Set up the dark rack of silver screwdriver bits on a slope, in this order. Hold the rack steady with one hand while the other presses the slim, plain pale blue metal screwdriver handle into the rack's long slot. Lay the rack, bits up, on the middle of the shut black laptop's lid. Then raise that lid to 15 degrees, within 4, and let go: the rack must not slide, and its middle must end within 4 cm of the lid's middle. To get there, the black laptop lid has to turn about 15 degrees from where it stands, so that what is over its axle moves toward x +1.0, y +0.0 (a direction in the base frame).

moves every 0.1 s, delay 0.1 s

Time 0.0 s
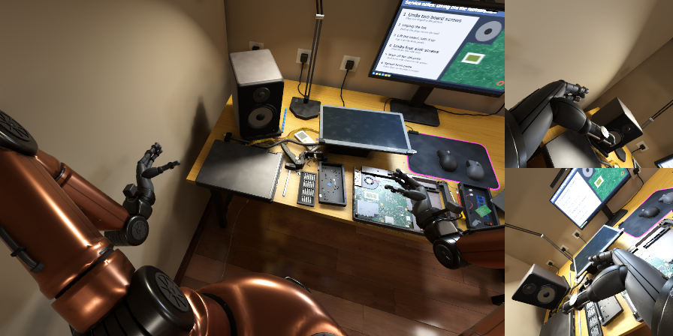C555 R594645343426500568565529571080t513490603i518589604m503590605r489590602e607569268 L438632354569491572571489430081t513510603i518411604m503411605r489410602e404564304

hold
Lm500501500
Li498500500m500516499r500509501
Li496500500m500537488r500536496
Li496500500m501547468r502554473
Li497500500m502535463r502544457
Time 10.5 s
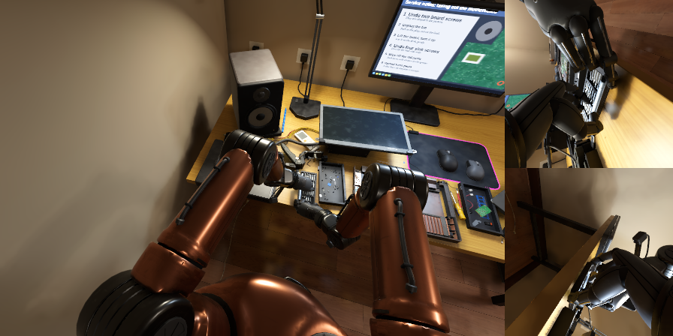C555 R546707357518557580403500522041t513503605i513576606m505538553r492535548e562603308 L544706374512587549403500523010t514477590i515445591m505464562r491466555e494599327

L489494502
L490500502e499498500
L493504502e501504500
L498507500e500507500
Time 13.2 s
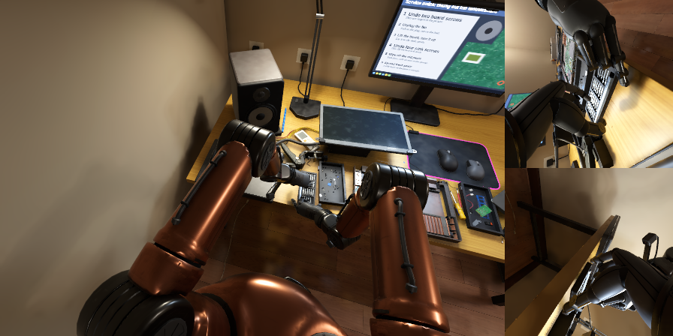C555 R546707357518557580403500522060t512489603i513589604m505536562r492534555e562603308 L542701374512587549403500523042t515497605i512420606m505464562r491466555e493594327

hold
hold
hold
R499497493 L504499498t499493501i500505501
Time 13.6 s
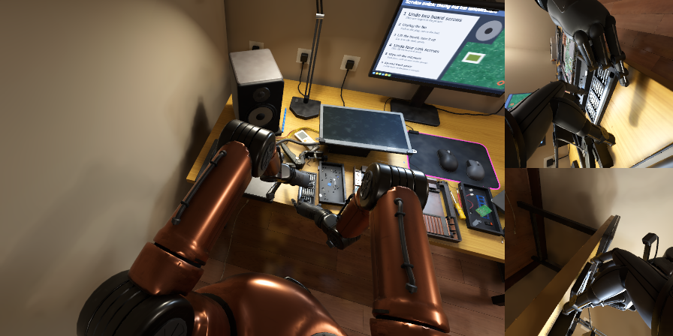C555 R546707357518557580403500522060t512489603i513589604m505536562r492534555e562603308 L542701374512587549403500523061t513510603i512411604m505464562r491466555e493594327

R498493486 L508498497
R498489479 L510498496t500494501i500505501
R499486474 L510499496500499500500
R502483468 L509501497
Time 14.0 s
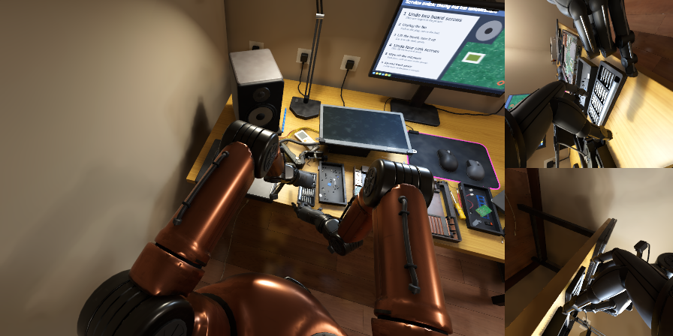C555 R545703350518557580403500522060t512489603i513589604m505536562r492534555e563600308 L545701373512587549403500523051t512503604i513416605m505464562r491466555e495594326

R505481466 L507503498500499500500i500501500
R507481467 L506503498
R507484472 L504503499
R504490483 L502502499
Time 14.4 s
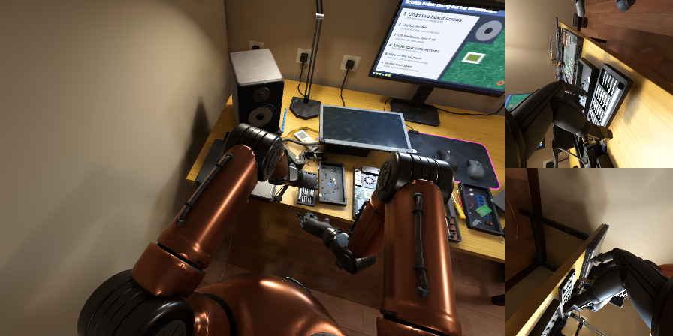C555 R548695335518557580403500523060t512489603i513589604m505536562r492534555e567592307 L548702372511587549402500522050t513503604i513418605m505464562r491466555e497595325

hold
L500500500
R500500500
L500500500t500498500i500502500
L502502499t500499500i500501500
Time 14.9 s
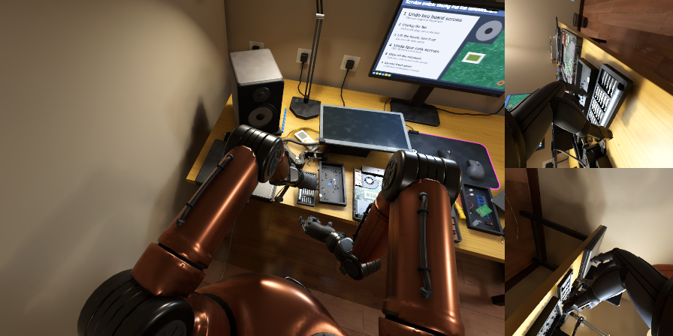C555 R548694333518557580403500522060t512489603i513589604m505536562r492534555e568591306 L548702372511587549402500522050t513503604i513418605m505464562r491466555e497596325

L504504499i500501500
L504506499
R500500500 L502507499
L500507499
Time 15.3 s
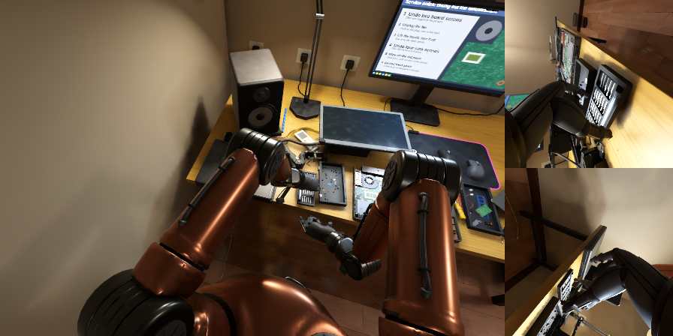C555 R548694333518557580403500522060t512489603i513589604m505536562r492534555e568591306 L550705372511587549402500522048t513502604i513420605m505464562r491466555e498599325

L500504500
L500502500
hold
hold
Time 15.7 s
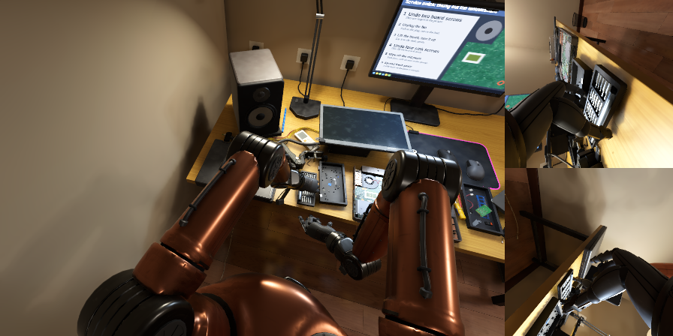C555 R548694333518557580403500522060t512489603i513589604m505536562r492534555e568591306 L550706372511587549402500522048t513502604i513420605m505464562r491466555e498600325

Lt500494500i500506500
hold
Li500502500
Lt500499500i500502500
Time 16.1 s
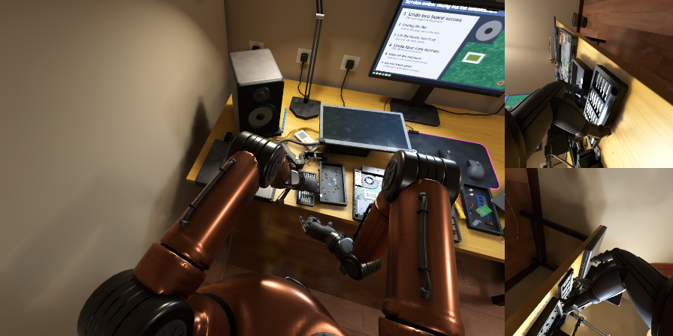C555 R548694333518557580403500522060t512489603i513589604m505536562r492534555e568591306 L550706372511587549402500522042t513499604i513423605m505464562r491466555e498600325

Lt500486500i501515500m500500499r500500499
Lt501472498i502529497m500500497r500500497
Lt502462494i503537493
Lm500500497
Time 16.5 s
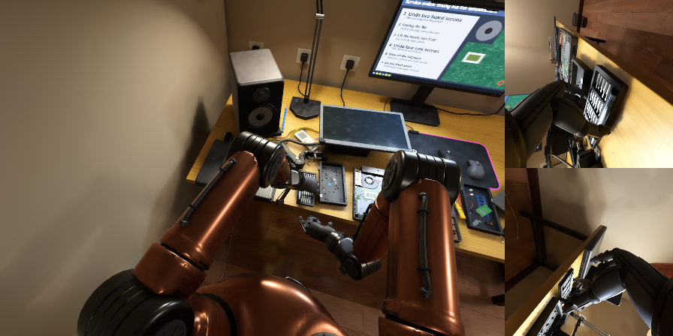C555 R548694333518557580403500522060t512489603i513589604m505536562r492534555e568591306 L550706372511587549402500522040t513497605i513425605m505464560r491466553e498600325

Lt503462493i504537492m500500497r500500498
Lt503462492i504537492r500500498
Lm500500497r500500498
L500499500
L500495500m500500498r500499498
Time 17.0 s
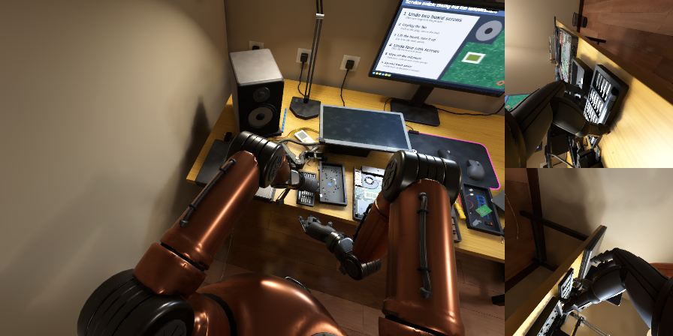C555 R548694333518557580403500522060t512489603i513589604m505536562r492534555e568591306 L550706372511587549402500522039t513496605i513425605m505463556r491466550e498600325

L500489500
L498483501t502465494i502535493m500499498r500499498
L494479502t502467495i502533494r500499498
L484476504t502469495i502531495
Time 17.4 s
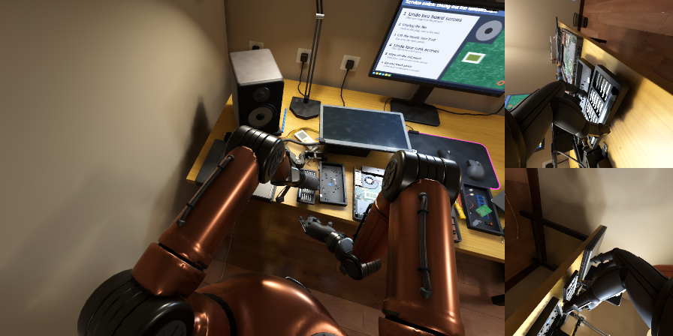C555 R548694333518557580403500522060t512489603i513589604m505536562r492534555e568591306 L549700372511587549402500522040t513496605i512425605m505463554r491465548e497594325

L475474507r500499499
L465476511t501468495i503532495
L458480513500501500500
L454485515t501470496i503530496e476485507
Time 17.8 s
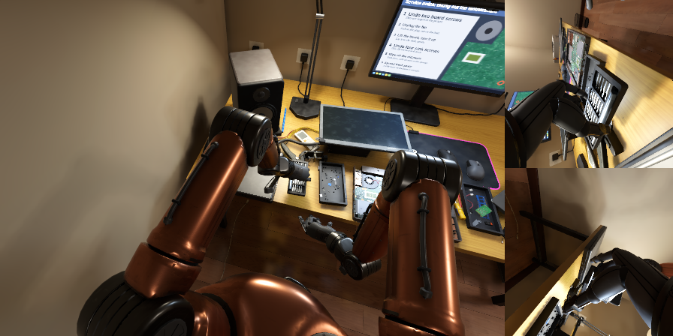C555 R548694333518557580403500522060t512489603i513589604m505536562r492534555e568591306 L537691376511587549402500522040t514496605i512425605m505462553r491464547e491585327

L454488515500501500500e476490507
L454492514e477495507
L452495515500501500500t501466494i503535493
L452498515t501464493i503537492
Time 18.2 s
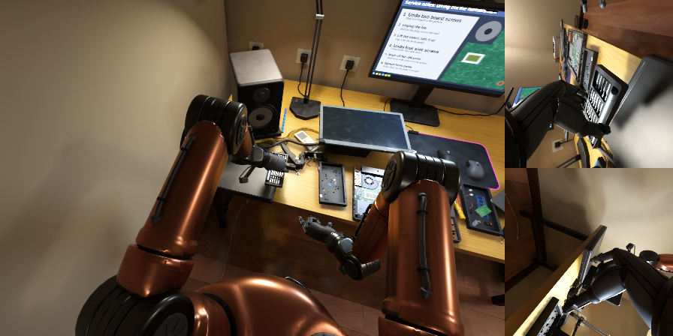C555 R548695333518557580403500522060t512489603i513589604m505536562r492534555e568592306 L517687382512586549403500524040t514496605i513425605m505462553r491464547e480581330

L452501515500501500500t501463493
L453504515
L455508514499501500500t502464493
L462512512
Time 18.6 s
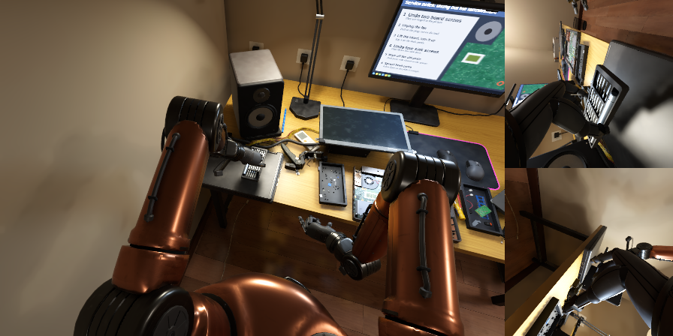C555 R548695333518557580403500522060t512489603i513589604m505536562r492534555e568592306 L497689389513586549403500525040t512496605i514425605m505462553r491464547e470584333

L470515510500501500500
L480517506t503465494i502536493
L489516503t504466494i502534493
L496512501501500501500
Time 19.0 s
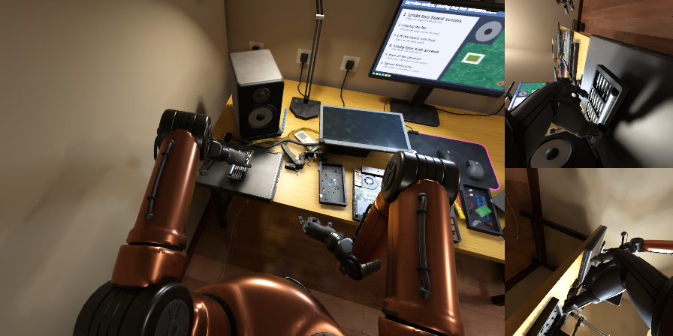C555 R548695333518557580403500522060t512489603i513589604m505536562r492534555e568592306 L485696393513587548404501526040t512496605i514425605m505462553r491464547e463593335

L499508500t503465494i502535493
L500504500
hold
hold
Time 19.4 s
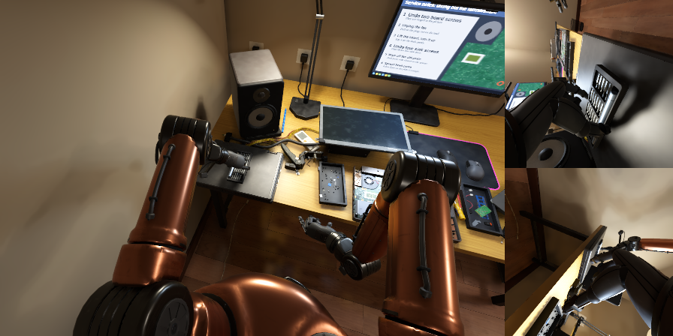C555 R548695333518557580403500522060t512489603i513589604m505536562r492534555e568592306 L485699393513587548404499526040t514496605i513426605m505462553r491464547e462597335

hold
hold
Lt502466494i503534494
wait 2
Lt500482499i500517499
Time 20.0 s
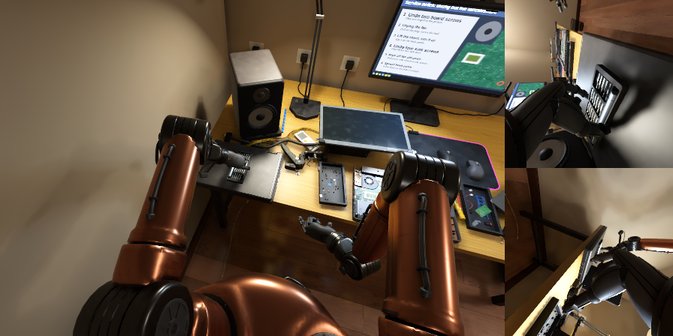C555 R548695333518557580403500522060t512489603i513589604m505536562r492534555e568592306 L485699393513587548404499526040t514496605i514425605m505462553r491464547e462597335

Lt500501500i499500500
Lt500502500i499498500
Lt500504500i500496500
Lt500507500i500492500m500501502r500501502
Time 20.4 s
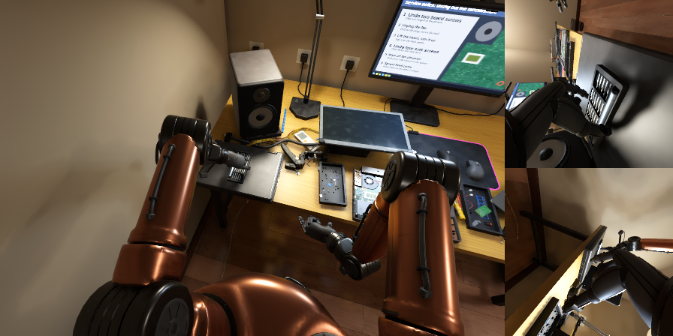C555 R548695333518557580403500522060t512489603i513589604m505536562r492534555e568592306 L485699393513587548404499526045t514500605i513423605m505462553r491464547e462597335

Lt499506500m500500505r500502505
Li500497500m500501506r500502505
Lt499500500m500500505r500501505
L499496497t500505499i500495499m500500504r500500504
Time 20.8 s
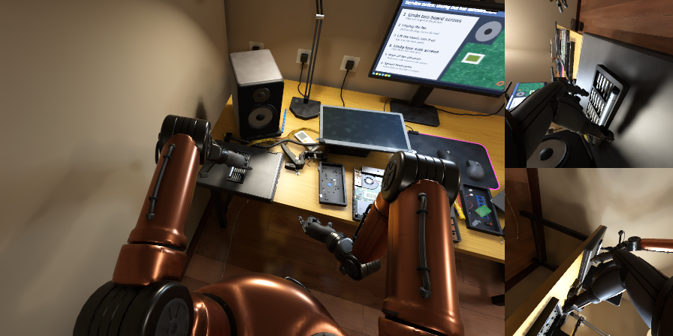C555 R548695333518557580403500522060t512489603i513589604m505536562r492534555e568592306 L485699393513587548404499526053t513506605i513416605m505463558r491466552e462597335

L498489494m500500503
L498485491499493496500t500505499
L498485489497481489500
L496486486496473484500
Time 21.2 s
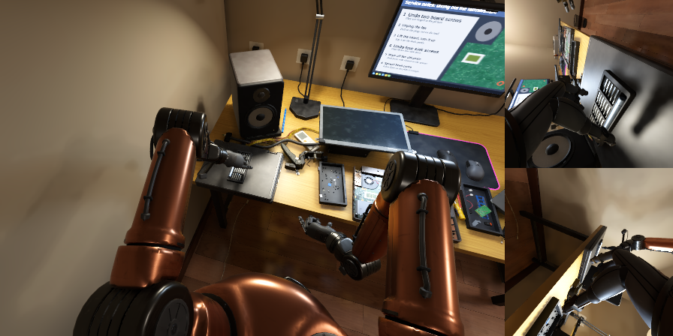C555 R548695333518557580403500522060t512489603i513589604m505536562r492534555e568592306 L484693390513587548401507514060t513511603i513413605m505464562r491466555e459589335

L495486483495470483500e478482497
L494488479495469483500e481484496
L494490477496470483500e484490497
L494494476496470483500e485497498
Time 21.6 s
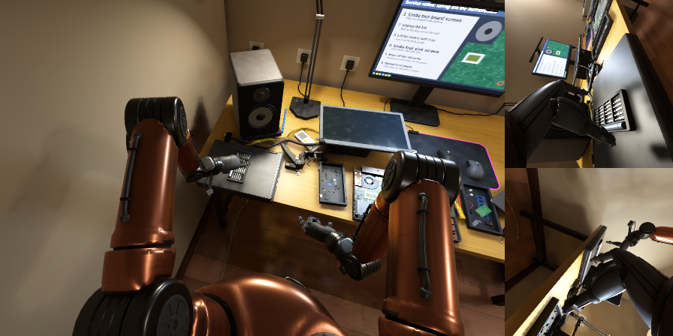C555 R548694333518557580403500522060t512489603i513589604m505536562r492534555e568592306 L482689383513587548408528474060t513511603i513413605m505464562r491466555e452583334

L493499476496470483500
L493504478496470483500
L494510480495469483500
L497515485495470483500
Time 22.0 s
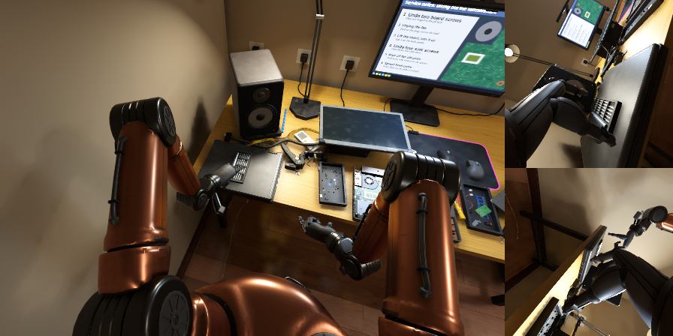C555 R548695333518557580403500522060t512489603i513589604m505536562r492534555e568592306 L479690372513587548444547431060t513511603i513413605m505464562r491466555e445587333

L499518494496471484500
L500516501497477488500
L501511505
L502506508500498499500
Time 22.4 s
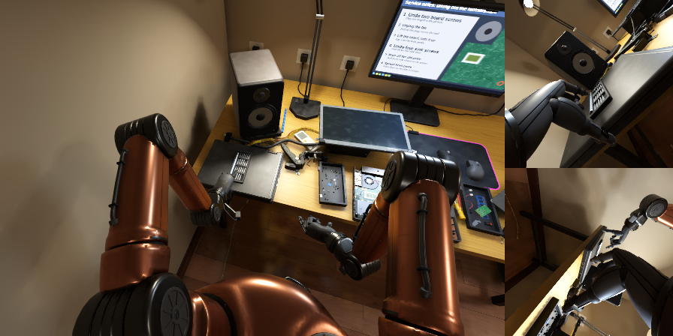C555 R548695333518557580403500522060t512489603i513589604m505536562r492534555e568592306 L479696371513587548477550416060t513511603i513413605m505464562r491466555e443596334

L503503509
L503500509
L503499509
L502499508
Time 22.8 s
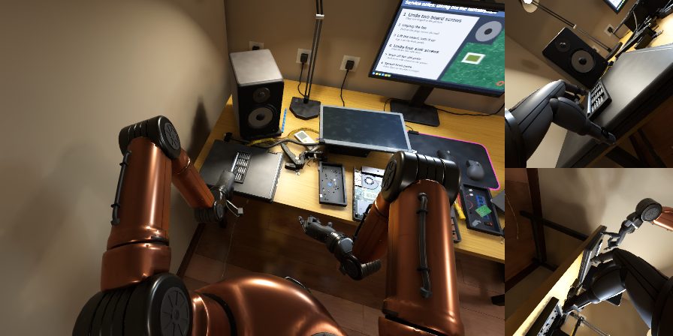C555 R548695333518557580403500522060t512489603i513589604m505536562r492534555e568592306 L480697375513587548477550416060t513511603i513413605m505464562r491466555e444598334

L502499507
L501499505
Lt500497501
Lt500495502
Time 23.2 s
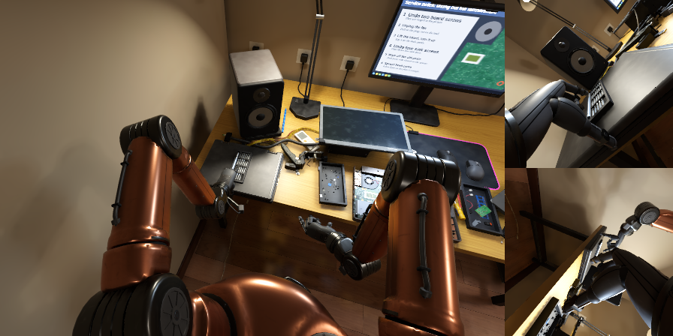C555 R548695333518557580403500522060t512489603i513589604m505536562r492534555e568592307 L480697377513587548477550416064t513515602i513413605m505464562r491466555e445597334

Lt499494502
Lt499493502
L500499502t499492502
L500498504t500492503
L500497505t500491503
L501496505t499490503
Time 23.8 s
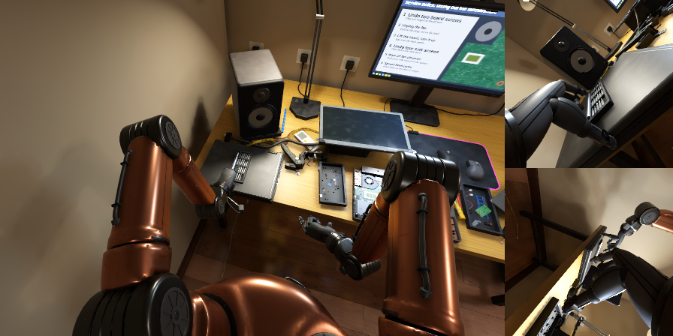C555 R548694333518557580403500522060t512489603i513589604m505536562r492534555e568592307 L480697377513587547477549416064t513514602i513413604m505464562r491466555e445597334

L501495504t499488504
L501495504t499486504
L501494504t499485504
L501493504t499483505
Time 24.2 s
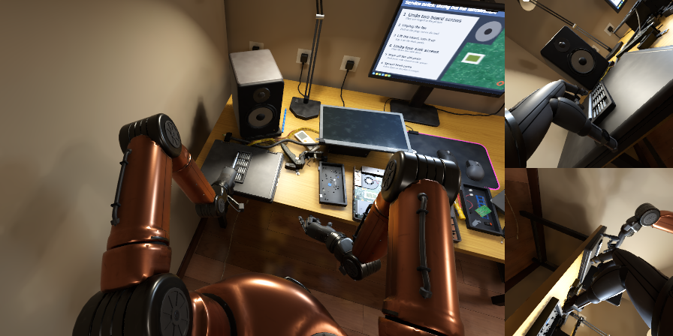C555 R548694333518557580403500522060t512489603i513589604m505536562r492534555e568592307 L481696378513587547477549416066t513517601i513413604m505464562r491466555e445596334

L501493505t499482505
L501493505t499481505
L501491506t499479506
L502490506t499478506
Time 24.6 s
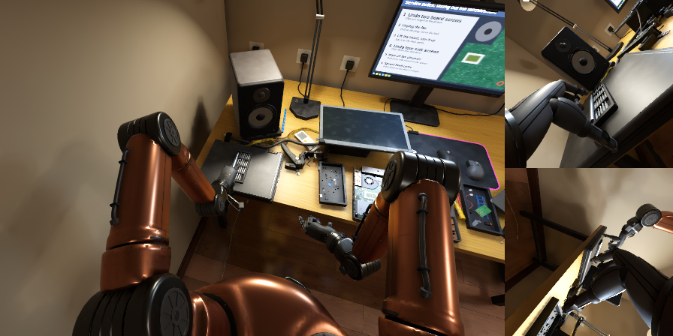C555 R548694333518557580403500522060t512489603i513589604m505536562r492534555e568592307 L481695378513587547477549416066t513517601i513413604m505464562r491466555e445595334

L502489506t499477506
L501492503t500495501
L500490501t501510498
L500489501t501513497
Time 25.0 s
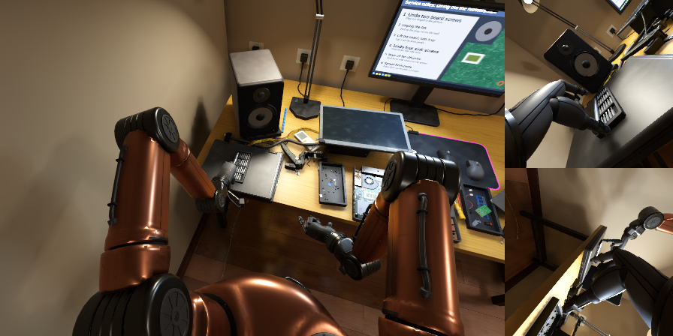C555 R548695333518557580403500522060t512489603i513589604m505536562r492534555e568592306 L481691380513587548477550416048t512498606i513412604m505464562r491466555e444590334

L501490502
L501491503t500505499
L501491502
L500493501
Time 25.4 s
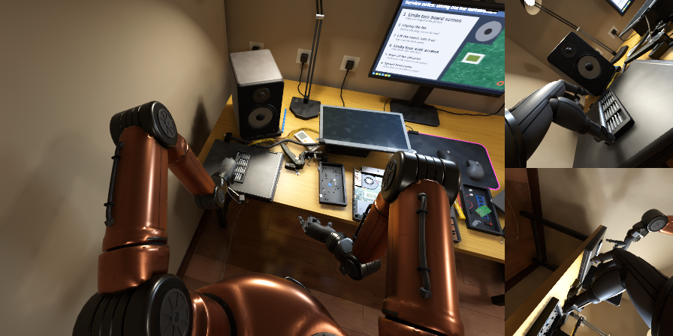C555 R548695333518557580403500522060t512489603i513589604m505536562r492534555e568592306 L481687381513587548477550417059t513509604i513412604m505464562r491466555e444587333

L500495501
hold
hold
hold
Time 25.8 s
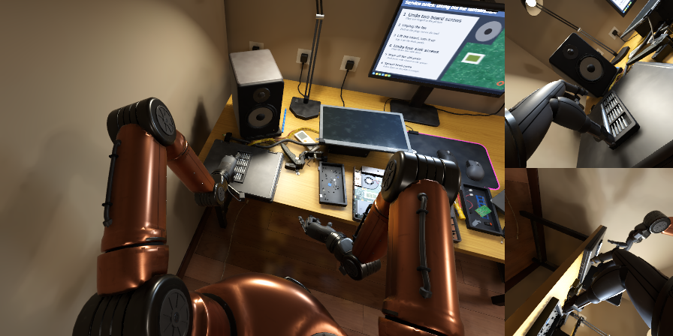C555 R548695333518557580403500522060t512489603i513589604m505536562r492534555e568592306 L481685381513587548477550417060t513511603i513412604m505464562r491466555e444585333

hold
L497504488
L494510476
L493519476
L495526483
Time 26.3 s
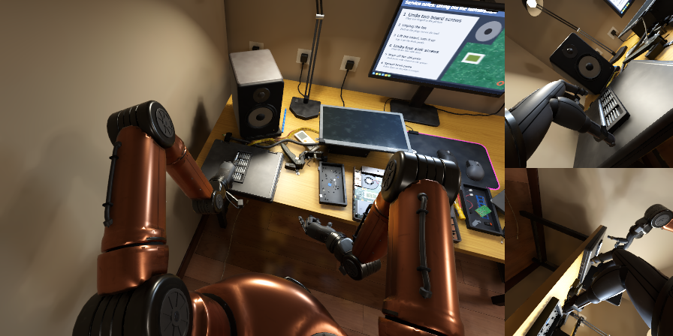C555 R548695333518557580403500522060t512489603i513589604m505536562r492534555e568592306 L480688375513587548477550417060t513511603i513412604m505464562r491466555e444587333

L498526493
L501521501
L502511507
L502504509
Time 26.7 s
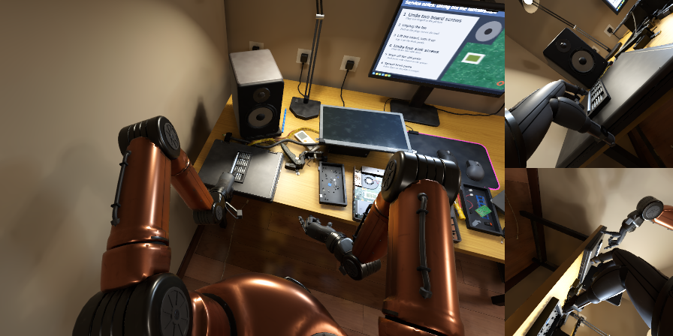C555 R548695333518557580403500522060t512489603i513589604m505536562r492534555e568592306 L479698373513587548477550417060t513511603i513412604m505464562r491466555e444598334

L503500509
L503499508
L502499507
L502499506
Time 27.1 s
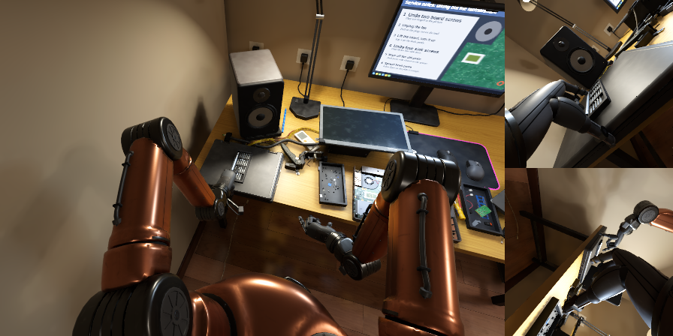C555 R548695333518557580403500522060t512489603i513589604m505536562r492534555e568592306 L480698377513587548477550416063t513513602i513412604m505464562r491466555e445598334

hold
Lt500495502
L500500502t500493503
Lt501492503
Lt501491503
L501499503t501490503
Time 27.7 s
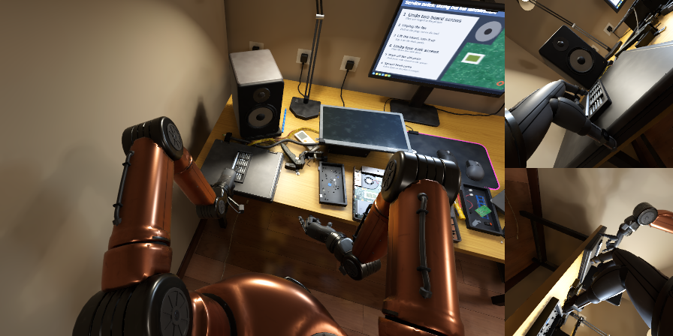C555 R548694333518557580403500522060t512489603i513589604m505536562r492534555e568592307 L481698378513587548477549416065t513515601i513412604m505464562r491466555e445598335

L501498505t500489503
L502497505t500488504
L502496505t500487504
L502495505t500485505
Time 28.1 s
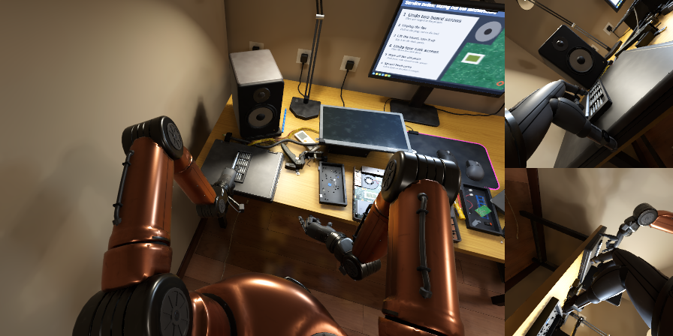C555 R548694333518557580403500522060t512489603i513589604m505536562r492534555e568592307 L481698378513587547477549416066t512517601i513412604m505464562r491466555e445598335

L501494505t501483505
L501494505t501481506
L501494505t501480506
L502493506t501478506
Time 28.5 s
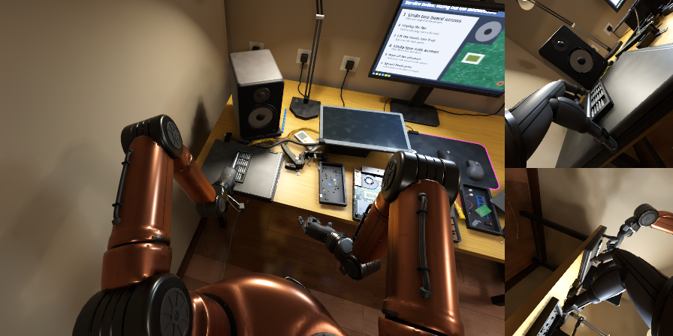C555 R548694333518557580403500522060t512489603i513589604m505536562r492534555e568592307 L481697378513587547477549416066t513517600i513412604m505464562r491466555e445597335

L502493506t501478505
L502492506
L502491506t500478505
L502490506t500478505
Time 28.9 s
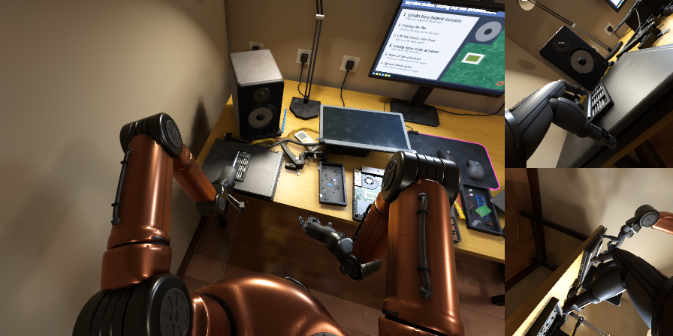C555 R548694333518557580403500522060t512489603i513589604m505536562r492534555e568592307 L481696379513587547477549416063t513513602i513412604m505464562r491466555e445596335

L502490506t500478505
L502489506t500478505
L502487506
L502486507t501478504
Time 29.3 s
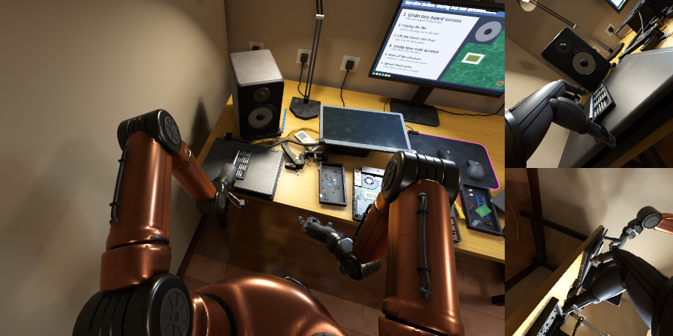C555 R548694333518557580403500522060t512489603i513589604m505536562r492534555e568592307 L481693379513587547477549416061t513512603i513412604m505464562r491466555e445593334

L502486507
L501491504t500497500
L501491502t499514497
L500492501t499517497
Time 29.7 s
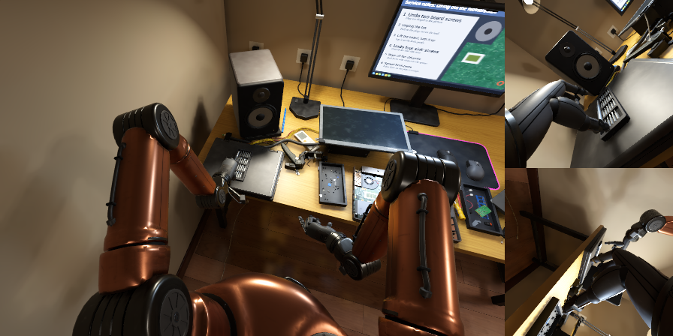C555 R548695333518557580403500522060t512489603i513589604m505536562r492534555e568592306 L482688381513587548477550416044t513495606i513412604m505464562r491466555e445589334

L500494501t500513497
hold
L500499500
Lt500501500
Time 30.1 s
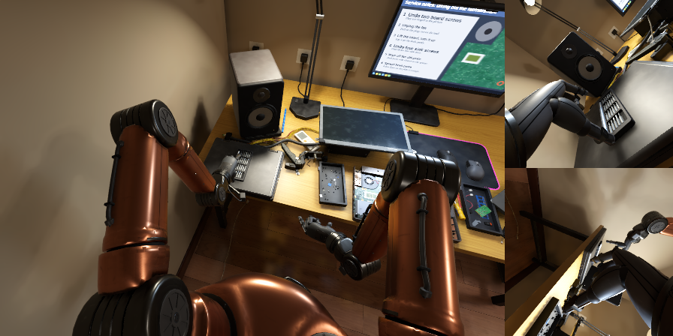C555 R548695333518557580403500522060t512489603i513589604m505536562r492534555e568592306 L482686382513587548477550417059t513510603i513412604m505464562r491466555e445587333

hold
hold
hold
L497502488507500498500
L493505476514500496500
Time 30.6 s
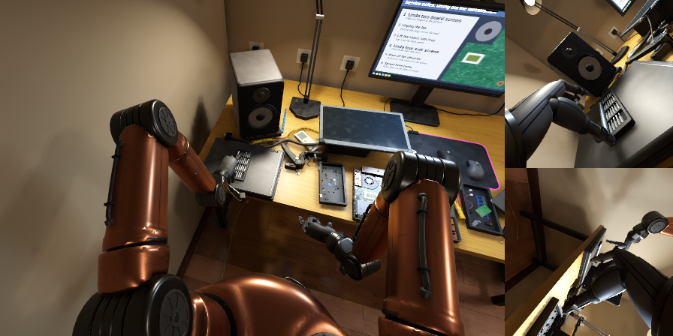C555 R548695333518557580403500522060t512489603i513589604m505536562r492534555e568592306 L482686382513586550477551417060t513511603i513412604m505464562r491466555e444589334

L492511473517500495500
L494517477517500495500
L497519487515500496500
L500518498512500497500
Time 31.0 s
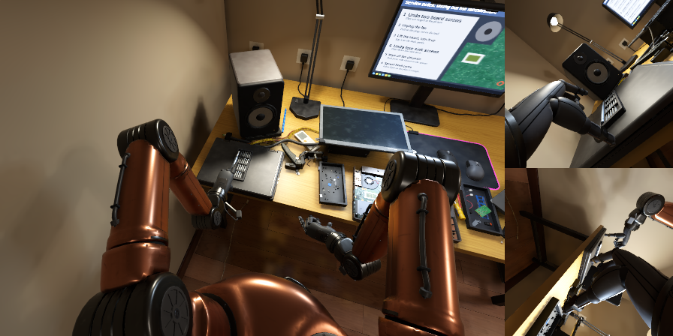C555 R548695333518557580403500522060t512489603i513589604m505536562r492534555e568592306 L479690373518573566481568430060t513511603i513412604m505464562r491466555e442602334

L502511505507500498500
L503503509
L502499510
L502499509
